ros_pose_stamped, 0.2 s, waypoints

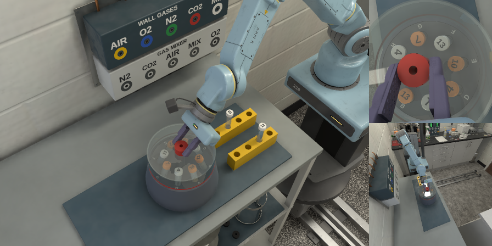R 726 12 170, 71 -1 -70, -2 -100 -1, 33. Base. Camera 1033 479 966, -35 -50 -79, -82 58 -1
pose: {position: {x: 0.7263, y: 0.0123, z: 0.1702}, orientation: {x: 0.923, y: -0.010, z: 0.384, w: 0.000}}
gripper: {position: 0.0331}
base: {forward: 0.0000, left: 0.0000, turn_left: 0.000}

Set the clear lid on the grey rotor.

pose: {position: {x: 0.7263, y: 0.0123, z: 0.1658}, orientation: {x: 0.923, y: -0.009, z: 0.384, w: -0.001}}
gripper: {position: 0.0000}
